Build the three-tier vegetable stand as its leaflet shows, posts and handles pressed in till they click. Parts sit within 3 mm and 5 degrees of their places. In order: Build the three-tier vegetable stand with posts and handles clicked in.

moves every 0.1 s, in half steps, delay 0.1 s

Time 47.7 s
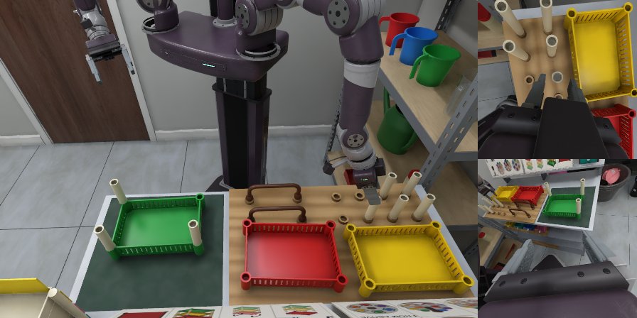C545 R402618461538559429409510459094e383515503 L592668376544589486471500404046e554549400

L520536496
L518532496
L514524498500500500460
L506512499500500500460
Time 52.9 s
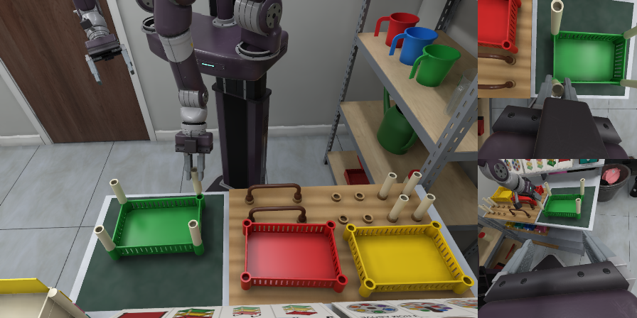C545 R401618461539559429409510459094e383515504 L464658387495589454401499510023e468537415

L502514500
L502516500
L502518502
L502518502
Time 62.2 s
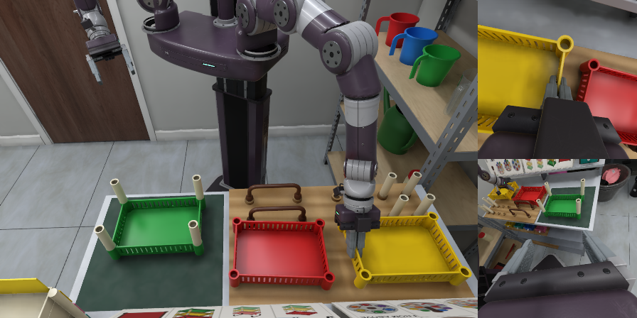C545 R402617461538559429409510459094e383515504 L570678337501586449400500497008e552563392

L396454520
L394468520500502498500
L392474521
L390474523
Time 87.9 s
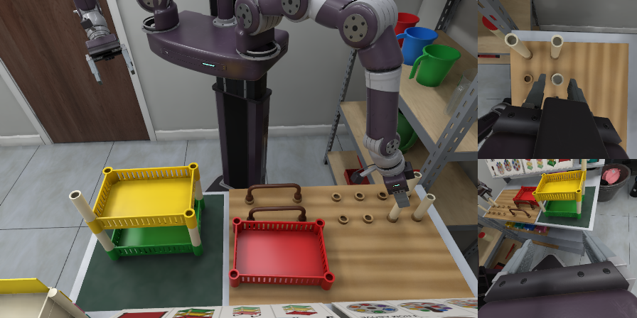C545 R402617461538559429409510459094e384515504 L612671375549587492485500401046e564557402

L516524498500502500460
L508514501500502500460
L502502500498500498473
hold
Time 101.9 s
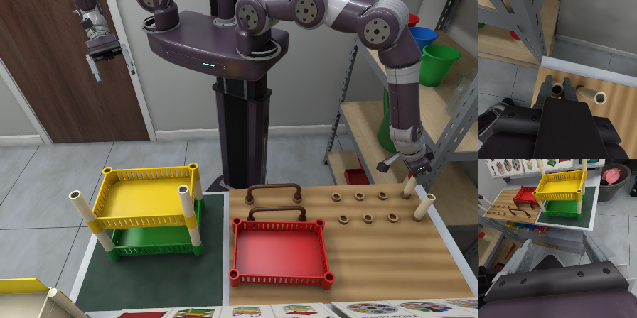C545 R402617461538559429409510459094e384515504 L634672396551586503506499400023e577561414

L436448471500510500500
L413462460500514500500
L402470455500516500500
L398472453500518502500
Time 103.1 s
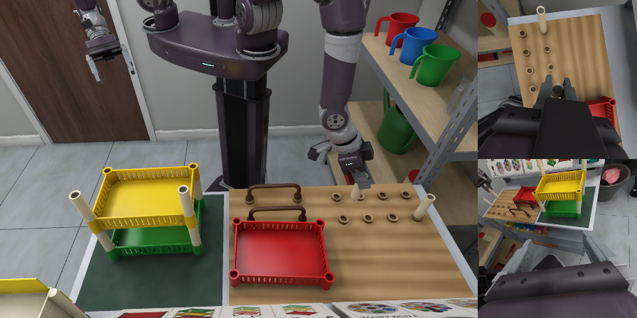C545 R402618461538559429409510459094e384515504 L577650373548586482465500406023e541533400

L392472472500534500500
L390472474500534500500
L389472479500534502500
L389472481500536502500
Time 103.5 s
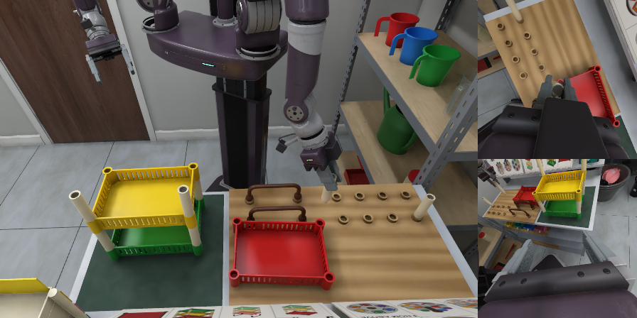C545 R402618461538559429409510459094e384515504 L557645368544586473447500416023e526527399

L390472485500536502500
L390472487500536502500
L388472489500538502500
L388472491500538502500
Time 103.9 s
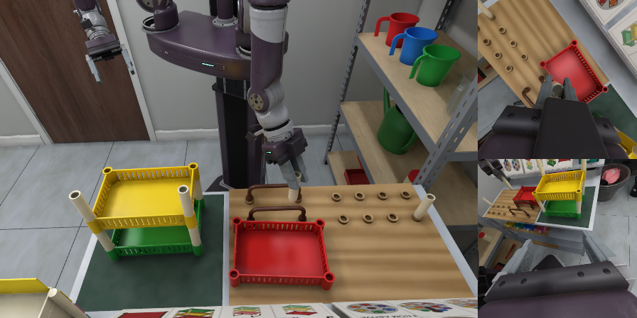C545 R402618461538559429409510459094e384515504 L530638364534586462425500434023e511521402

L387472495500538502500
L387472499500538502500
L387472499500538502500
L388472503500536502500
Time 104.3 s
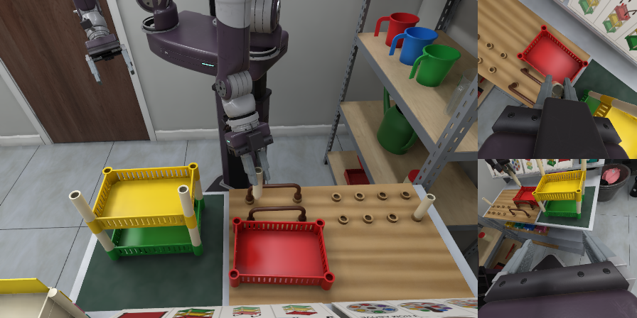C545 R402618461538559429409510459094e384515504 L506633362522586454410500457023e498516408

L386472505500536502500
L388472509500534502500
L389472511500534502500
L387474513500534502500
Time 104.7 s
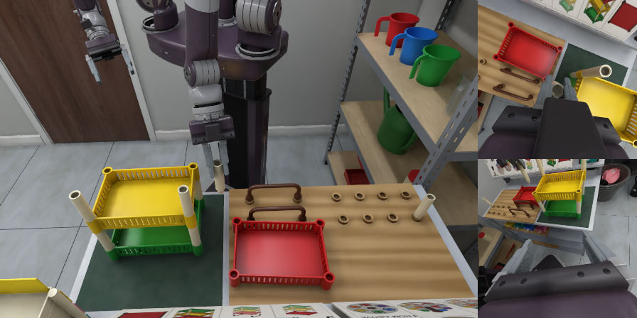C545 R402618461538559429409510459094e384515504 L482627364510586450402500481023e488512414

L385482517500532502500
L388488521500530502500
L388492523500530502500
L386496525500530502500
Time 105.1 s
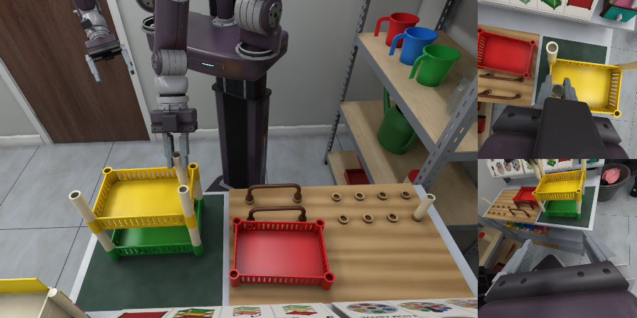C545 R401618461538559429409510459094e384515504 L458623367498586449400500504023e478511420

L388496527500526502500
L389496531500524502500
L389496533500524502500
L389496535500522502500
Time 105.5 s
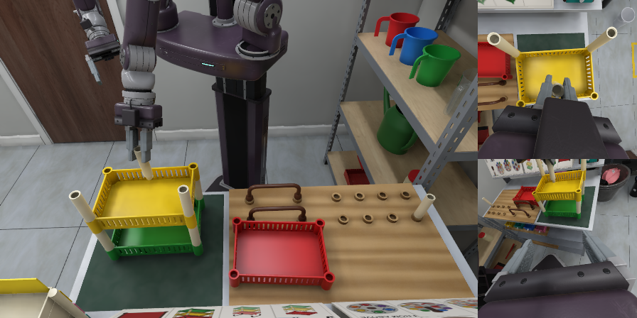C545 R401618461538559429409510459094e384515504 L434623373488586451403500523023e468513424

L393496536500520502500
L401496536500518502500
L423496529500512502500
L446496522500508502500
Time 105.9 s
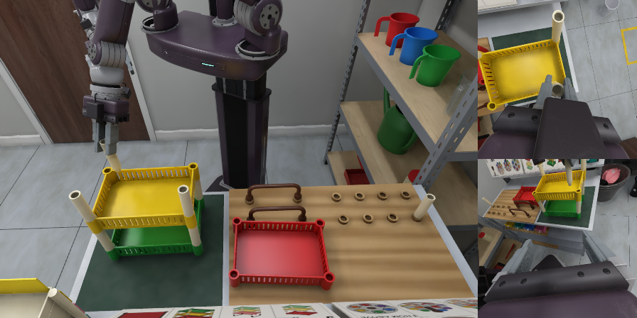C545 R401618461539559429409510459094e384515504 L411623381481586453407500537023e459517429

L473496513
L493496505500502502500
hold
hold
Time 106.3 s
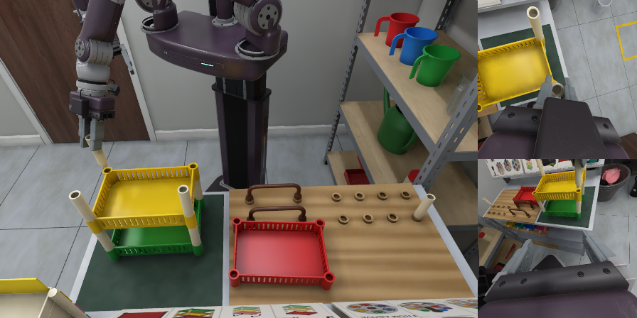C545 R401618461539559429409510459094e384515504 L403623384479586454408499540023e456519431

L504504502
L504510502
L502514502
L502516502
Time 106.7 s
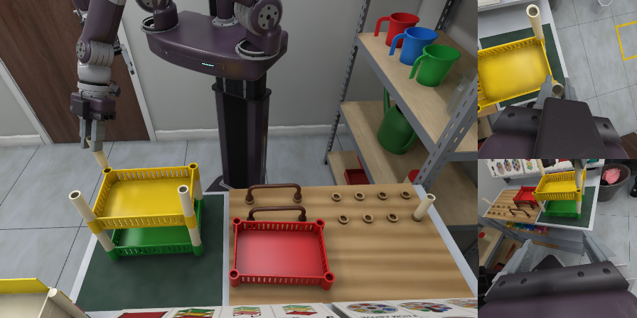C545 R401618461539559429409510459094e384515504 L403624384479586454408499540023e455520431

L502516502
L504518500
L504520500
L504520502
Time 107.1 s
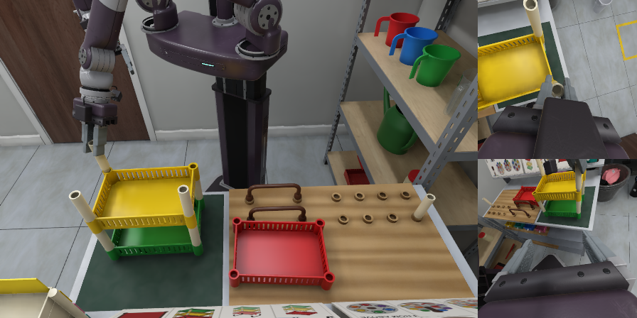C545 R401618461539559429409510459094e384515504 L403628384479586454408499540023e454523430

L502520502
L502518502
L502522502
L502524500
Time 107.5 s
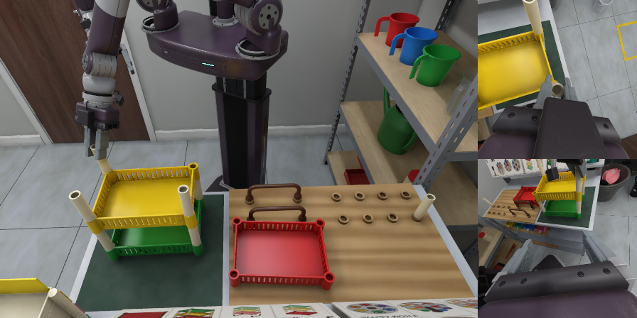C545 R402617461539558429409510459094e384515504 L403631385479586453408499540023e452525429

L504516498
L504508498
L504500498
L504492498
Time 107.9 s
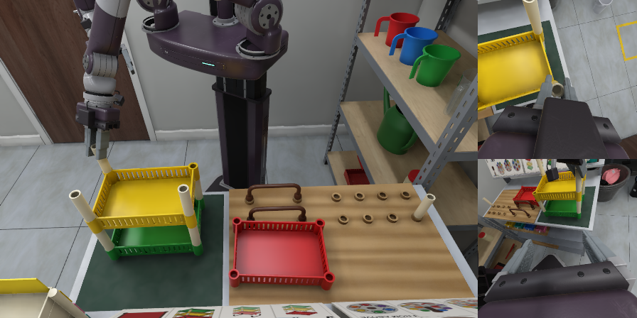C545 R402618461539558429409510459094e384515504 L403631385479586453408499540023e452525430

hold
L502492502
hold
hold
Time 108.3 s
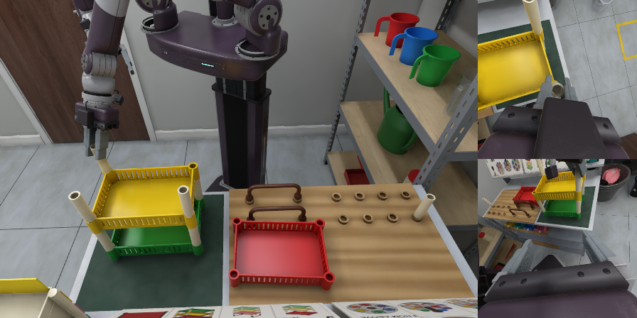C545 R401618461539559429409510459094e384515504 L403630384479586454408498540023e453524429

hold
L504508502
L504518502
L504520502
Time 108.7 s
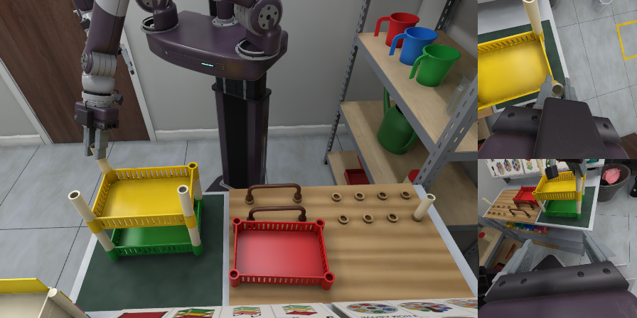C545 R401618461539559429409510459094e384515504 L403631384479586454408499540023e453524429

L504522502
L504514500
L504506498502500500523
L504502498
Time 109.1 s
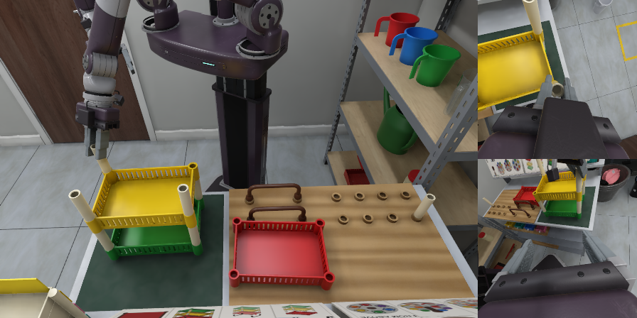C545 R402618462539558429409510459094e384515504 L403631385479586453408499540023e452525430

L502496498502500502500
L504492502
hold
hold
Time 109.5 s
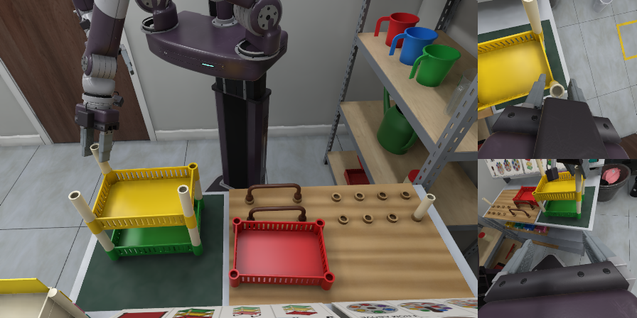C545 R401618461539559429409510459094e384515504 L403631384479586454408499540046e453525429

hold
L509482509
L518462516
L534450516500498500500
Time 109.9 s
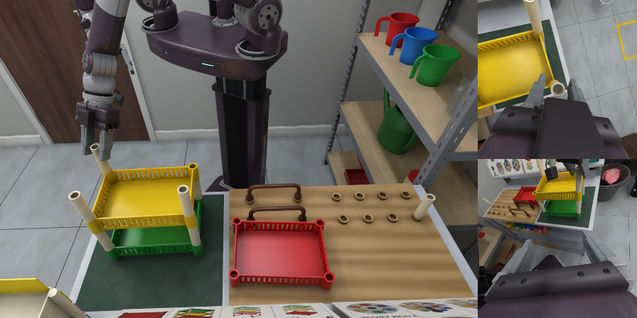C545 R401618461539559429409510459094e384515504 L404629385478586454408498540046e453523430

L553450508500494500500
L577470487500488500500
L595496471500486500500
L606512462500482498500
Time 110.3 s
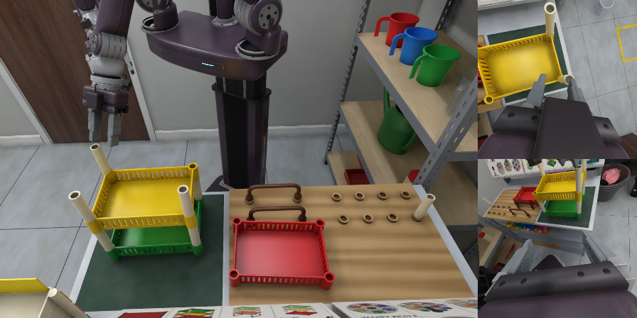C545 R401618461539558429409510459094e384515504 L414620386480586453407498536046e461514432

L610518463500480498500
L613520467500478500500
L613520469500476500500
L613520471500474500500
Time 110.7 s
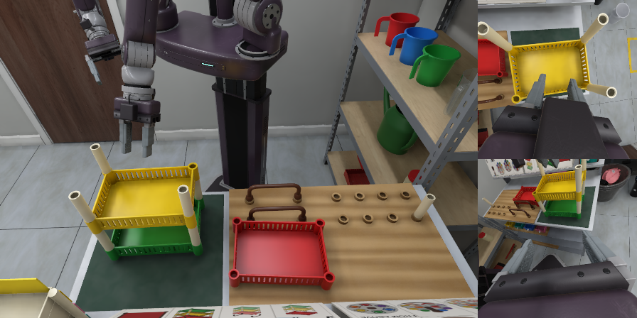C545 R401618461539558429409510459094e384515504 L436624377487586451403498523046e469512426

L614520473500472500500
L616522473500470498500
L616522475500470498500
L616520479500468500500
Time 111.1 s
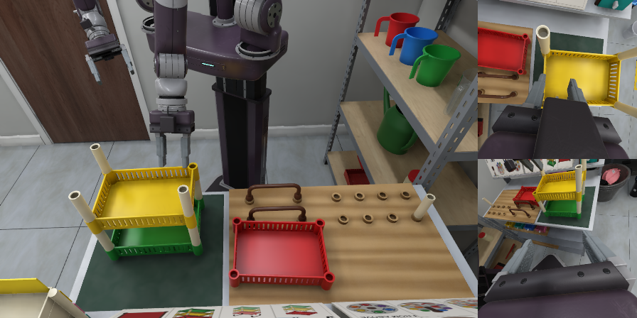C545 R401618461539558429409510459094e384515504 L460628371497586450400498504046e478514419

L615520481500466500500
L615520483500466498500
L617520484500464498500
L617520488500464498500
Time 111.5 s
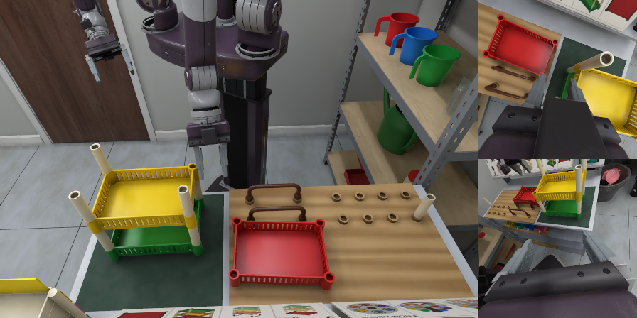C545 R402618461539558429409510459094e384515504 L484633366508587451402498480046e488516412

L617520488500464498500
L616522491500462500500
L616520495500462500500
L616520497500462498500
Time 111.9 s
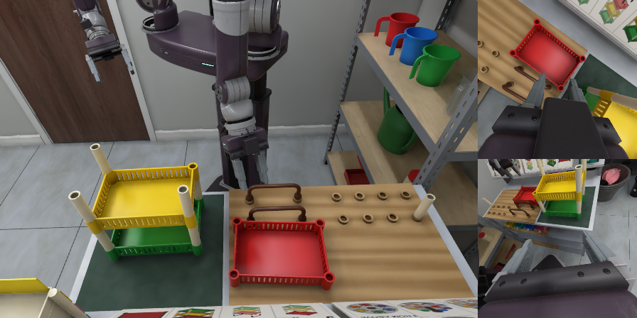C545 R402618461539558429409510459094e384515504 L509638362520587455411498455046e500520405

L617522499500462498500
L617522501502462498500
L615522505502462498500
L613522505500464498500
